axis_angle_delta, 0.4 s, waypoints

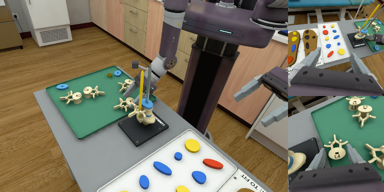R 419 -157 39, 57 -35 -75, -53 -85 -1, 67. L 401 244 216, 60 -46 -66, -63 -77 -5, 94. Base. Camera 875 191 532, -66 -41 -63, -57 82 6

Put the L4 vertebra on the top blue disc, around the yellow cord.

right position: -0.1 -0.1 -0.1; rotation: 0.67 0.06 0.74 0.2; gripper: 5.0
left position: 0.0 0.0 0.0; rotation: 0.13 -0.98 -0.14 0.1
base: 0.0 0.0 0.0
